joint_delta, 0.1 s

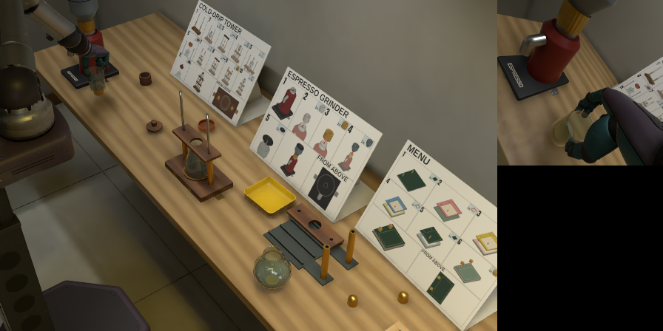R joints -70 68 -23 80 -9 2 46, 452 493 125, 0 0 -100, 87 49 0, 49, tips 15 13 124, 24 78 125, 6 78 125, -10 40 60, -21 40 54. Torso joints 823. Base. Camera -267 -1391 1377, 45 61 -65, 81 -59 0

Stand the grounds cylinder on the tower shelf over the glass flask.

R536437499594489463481486t501518498i499491499m500491498r500501498l500501499 B500500500
